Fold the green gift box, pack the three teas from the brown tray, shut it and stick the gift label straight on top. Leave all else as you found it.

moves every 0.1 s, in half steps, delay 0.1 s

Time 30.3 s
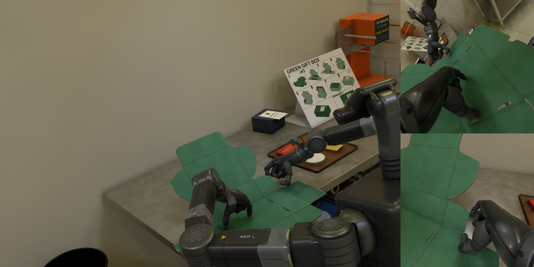C523 R538725643456582463436500577030t516516607i516578608m506544574r490540566l478539560e649666622 L500726593492599512418500443060t515504624i515403625m506456574r490460566l479461559e475683500

R482486471500502500500
R498476466500504500500
R505470458500504500500 Lt500495501
R506472456500506498500 Lt500494501
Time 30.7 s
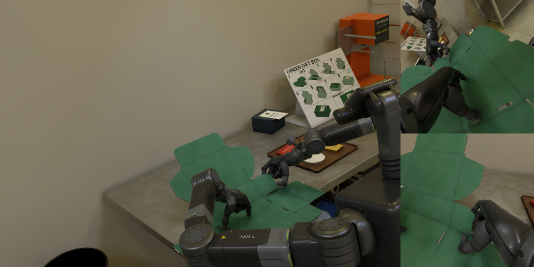C523 R535721638454582465439500579030t516516607i516578608m506544573r490540566l478539560e646663622 L500726594492599512418501443061t515506624i514404626m506456574r490460566l479461559e475683500

R502474456500508498500m500499501 Lt500493501
R499474458500510500500m500499501 L501518496498500500500
R493476461500512500500 Li502500500
R485478464500514500500 Lt501493501
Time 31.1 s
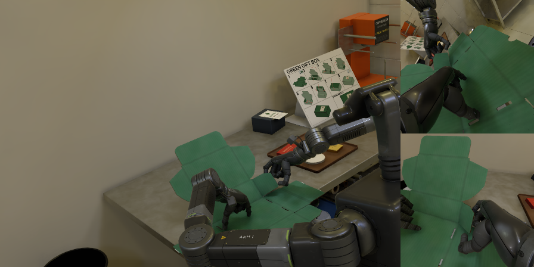C523 R535716629452582468444500583030t516516607i516579608m506543575r490540566l478539560e649660621 L500726593492599512418500443060t515505624i514402626m506456574r490460566l479461559e475683500

R472482466500512500500m500501500 Li502501499
R468486470500512500500i500499499e464494501
R463492473500512500500e456494500 Lt501492501
R465496477500510500500e458494499 Li502502501
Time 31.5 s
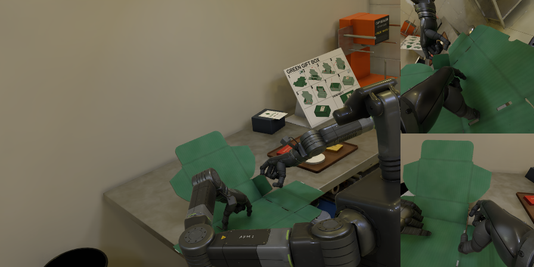C523 R530713623449582472452500588030t516516607i516578607m506544575r490540566l478539560e644659622 L500726593492599512418500443061t515505624i515402624m506456574r490460566l479461559e475683500

R475498487e472502500
R491498495502502500500e490502501 Lt501491501i502503501
Li502504501
R502496500500500500500 Lt501491502
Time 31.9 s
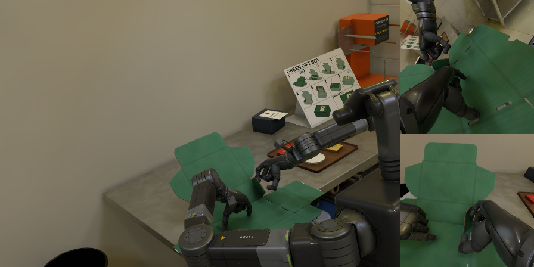C523 R525713621449582475456500590030t516516607i516578607m506544575r490540566l478539560e638659622 L500726593491599512418500443061t515505624i515401625m506456574r490460566l479461559e475683500

Lt501490502i502504502
Ri500500501
Li502505502
Lt501490502
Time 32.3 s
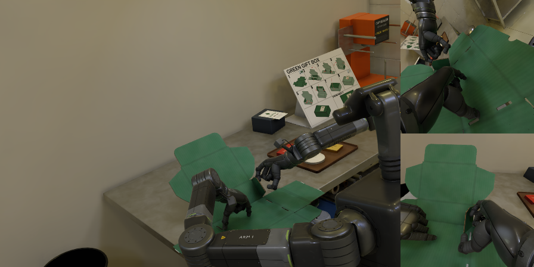C523 R526713621449582475455500590030t516516607i516578607m506544575r490540566l478539560e638659622 L500726593492599512418500443060t515504624i515402625m506456574r490460566l479461559e475683500

R500500500 Li502505501
Lt501489502
R498500500 Lt501489501
R498500500
Li502505501
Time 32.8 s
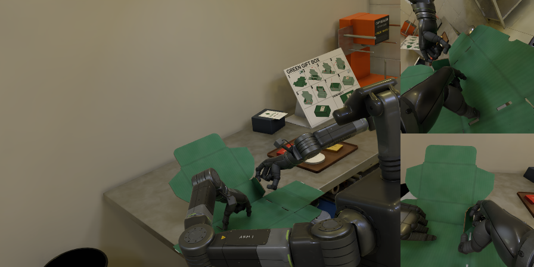C523 R525713621449582475456500590030t516516607i516578608m506544575r490540566l478539560e638659622 L500726593492599512418500443060t515504624i515402625m506456574r490460566l479461559e475683500

Lt501488501i502506501
R495500495500502500500
R483502490500506500500i500501500
R486494480 Lt501487501i502507501
R510478469
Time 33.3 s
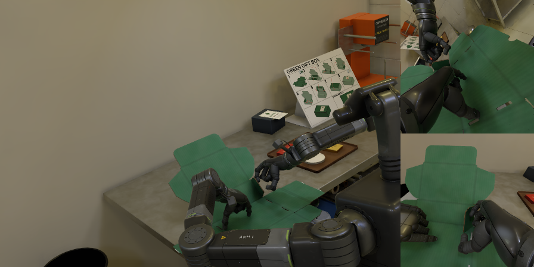C523 R525713621448582475457500590030t516516607i516578608m506544575r490540566l478539560e636659622 L500726593492599512418500443060t515505624i515402625m506456574r490460566l479461559e475683500

R530470455506500497500
R539476445513500494500e511474495 Li502508501
R537490430522498487500i500499500e487468492 Lt501486502
R537508416533496480500e457466488
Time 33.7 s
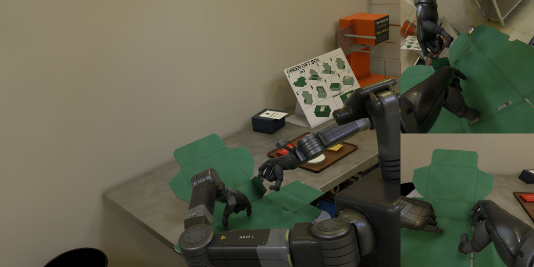C523 R527710614449583478458498591030t516516607i516579608m506544575r490540566l478539560e638656621 L500726593492599512418500443060t515505624i515402625m506456574r490460566l479461559e475683500

R539518402544496475500e424464482 Li502508502
R542522396550496474500e395466472 Lt501485502i502508502
R541524398548496474500e376470460
R538524410542496475500e375474450 Li502509502
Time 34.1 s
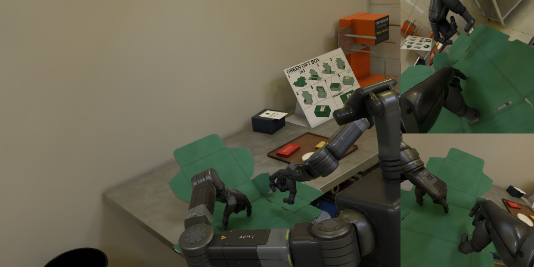C523 R537712594464593504454478586030t516516607i516578608m506544575r490540566l478539560e624649618 L500726593492599512418500443060t515504624i515402625m506456574r490460566l479461559e475683500

R532528425535498480500
R523536445526498485500
R517552466515498490500
R510562483507500495500e448540479
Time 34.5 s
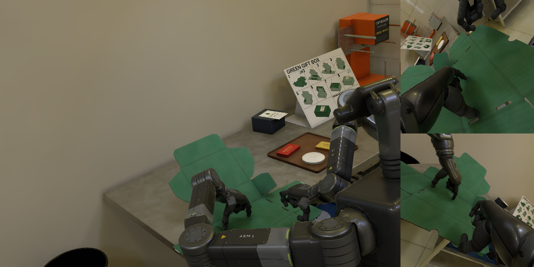C523 R544718579476593528448464578030t516516607i516578608m506544575r490540566l478539560e601647608 L499726593492599512418500442059t515503624i515403625m506456574r490460566l479461559e476682500

R505560495 Lt502486502
R500548502 Li501509502
R492530513
R487516525
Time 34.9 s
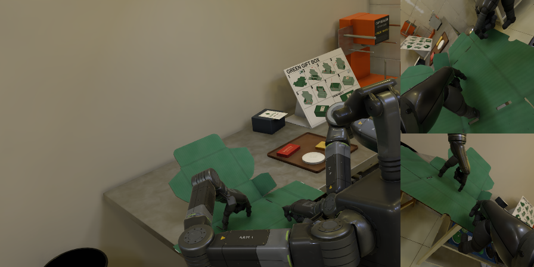C523 R545730577478593531448462577030t516516607i516578608m506544575r490540566l478539560e593655605 L499726593492599512418500443059t515504625i515403626m506456574r490460566l479461559e475683500

R482502530
R485494526e515484508 Li501509501
R487482523495500495500e523472509 Lt501487501
R492464515485500488500e539460513
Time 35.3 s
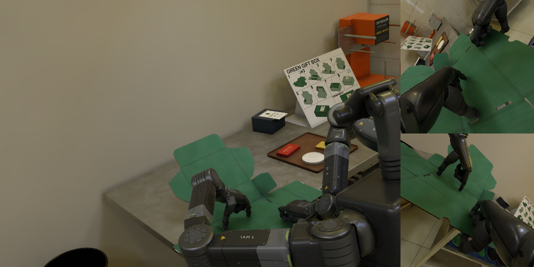C523 R541732582479593530448463577030t516516607i516578608m506544575r490540566l478539560e595655607 L500726593492599512418500443059t515504625i515404626m506456574r490460566l479461559e475683500

R492452515478500483500e554454519 Lt502487501
R487446521472500480500e562454520
R480446530468500480500t500501499
R471450539470500482500 Li502508501
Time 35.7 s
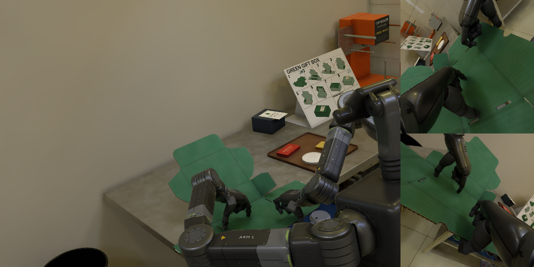C523 R540725585490598517444480581032t516514608i516578608m506544575r490540566l478539560e605647610 L500726593492599512418500443058t515504624i514404626m506456574r490460566l479461559e475683500

R466462544477500487500t501502498
R464472548487500492500
R463484550 L502518496
R465496552t501502498e498508502 Li503507501
